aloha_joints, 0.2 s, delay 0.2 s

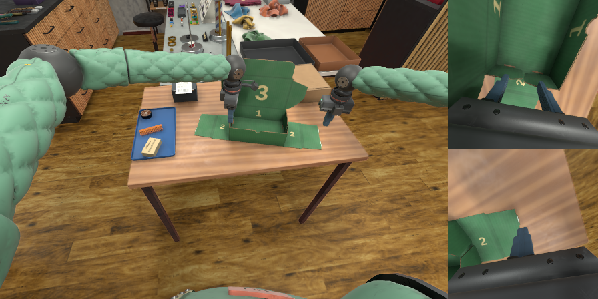R joints 86 66 -105 99 85 -71 47, 748 -489 61, 0 1 -100, -23 -97 -1, 0. L joints 86 15 -102 84 86 -76 -33, 812 -94 80, 0 0 -100, -97 23 0, 60. Torso joints 713. Head -5 50. Camera 139 -12 667, 63 -5 -77, -8 -100 0
[1.495, 0.270, -1.782, 1.473, 1.509, -1.327, -0.582, 0.54, 1.504, 1.143, -1.835, 1.720, 1.488, -1.245, 0.822, 0.00, 0.713, -0.079, 0.872]

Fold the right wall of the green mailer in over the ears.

[1.486, 0.269, -1.786, 1.468, 1.506, -1.319, -0.585, 0.56, 1.497, 1.146, -1.834, 1.707, 1.484, -1.240, 0.808, 0.00, 0.712, -0.080, 0.872]
